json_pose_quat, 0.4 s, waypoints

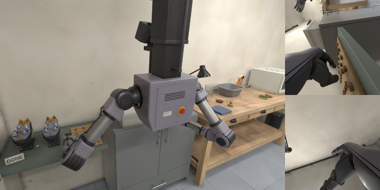R 236 -423 385, 2 -73 68, 82 40 41, 96, tips 15 -12 123, 26 105 124, 5 106 125, -16 106 122, -40 102 103. L 470 376 49, 89 -3 -45, -7 98 -20, 10, tips 15 -29 124, 22 -64 126, 5 -43 74, -11 -40 66, -27 -37 59. Base. Camera -663 490 813, 83 -45 -34, -47 -88 3
{"right": {"position": [0.236, -0.423, 0.385], "rotation": [0.816, 0.349, 0.191, -0.420], "gripper": 0.096, "thumb": [0.015, -0.012, 0.123], "index": [0.026, 0.105, 0.124], "middle": [0.005, 0.106, 0.125], "ring": [-0.016, 0.106, 0.122], "little": [-0.040, 0.102, 0.103]}, "left": {"position": [0.470, 0.376, 0.049], "rotation": [0.518, -0.081, 0.849, -0.069], "gripper": 0.010, "thumb": [0.015, -0.029, 0.124], "index": [0.022, -0.064, 0.126], "middle": [0.005, -0.043, 0.074], "ring": [-0.011, -0.040, 0.066], "little": [-0.027, -0.037, 0.059]}, "base": [0.000, 0.000, 0.000]}

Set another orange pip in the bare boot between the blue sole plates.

{"right": {"position": [0.237, -0.423, 0.385]}, "left": {"position": [0.476, 0.376, 0.026], "rotation": [0.517, -0.077, 0.849, -0.071], "thumb": [0.015, -0.028, 0.125], "middle": [0.005, -0.043, 0.075]}}
